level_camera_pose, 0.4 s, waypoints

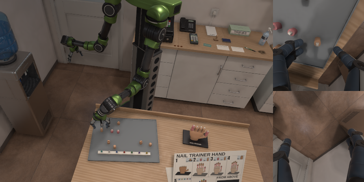R -530 1319 1740, 0 100 0, -72 0 -69, 126, tips 0 -75 146, 12 74 147, -12 74 147. L -174 1252 876, 0 100 0, -98 0 -21, 69, tips 0 44 145, 12 -42 146, -12 -43 146. Base. Camera 2182, 4 71 70, 100 -6 0
R368830685500600500428500431126t500500500i500500500m500500500 L456813469500600500402500479069t500500500i500500500m500500500 B500500500

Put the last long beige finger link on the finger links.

R367830685500600500428500431126 L457816469500600500402500478045t500488500i500512500m500512500
